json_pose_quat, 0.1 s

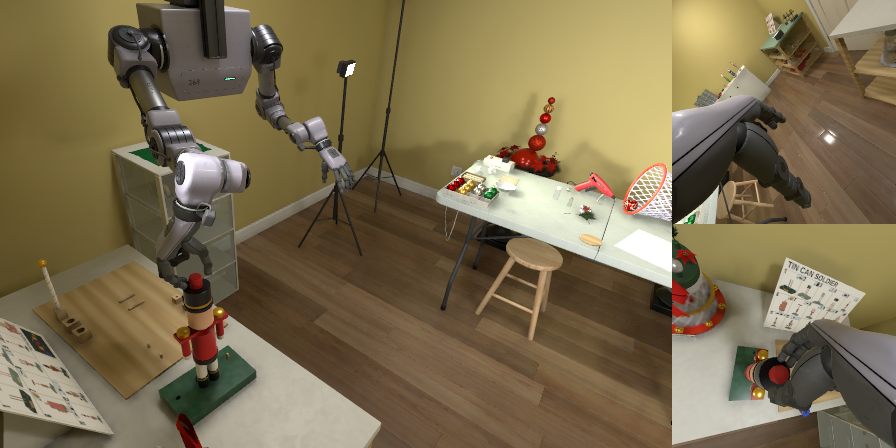R 637 -369 358, 13 32 -94, -36 -87 -35, 38, tips 15 20 124, 23 73 125, 5 74 125, -11 40 66, -27 38 59. L 306 344 240, 10 12 -99, -99 6 -9, 96, tips 15 12 123, 26 -105 124, 5 -106 125, -16 -106 122, -40 -102 103. Base. Camera 1290 -635 898, -60 61 -51, 68 73 7
{"right": {"position": [0.637, -0.369, 0.358], "rotation": [0.173, -0.966, 0.191, -0.033], "gripper": 0.038, "thumb": [0.015, 0.020, 0.124], "index": [0.023, 0.073, 0.125], "middle": [0.005, 0.074, 0.125], "ring": [-0.011, 0.040, 0.066], "little": [-0.027, 0.038, 0.059]}, "left": {"position": [0.306, 0.344, 0.240], "rotation": [0.076, -0.687, 0.722, 0.009], "gripper": 0.096, "thumb": [0.015, 0.012, 0.123], "index": [0.026, -0.105, 0.124], "middle": [0.005, -0.106, 0.125], "ring": [-0.016, -0.106, 0.122], "little": [-0.040, -0.102, 0.103]}, "base": [0.000, 0.000, 0.000]}

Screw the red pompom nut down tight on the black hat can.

{"right": {"rotation": [0.176, -0.984, -0.013, 0.004], "gripper": 0.039, "little": [-0.027, 0.038, 0.058]}}
